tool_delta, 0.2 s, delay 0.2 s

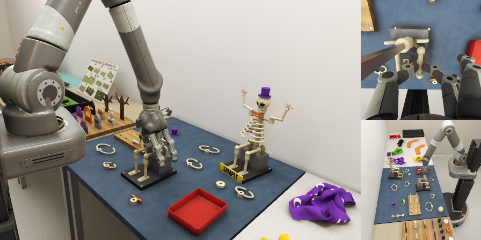R -86 504 937, 4 100 4, 69 0 -73, 5, tips 0 -17 175, 30 97 175, 0 12 178, -30 98 176. Base. Camera 636, 2 37 93, 100 -5 0

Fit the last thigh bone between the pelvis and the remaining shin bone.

R500500508500500500495t500510496i500497501m500485494r500500500 B500500500
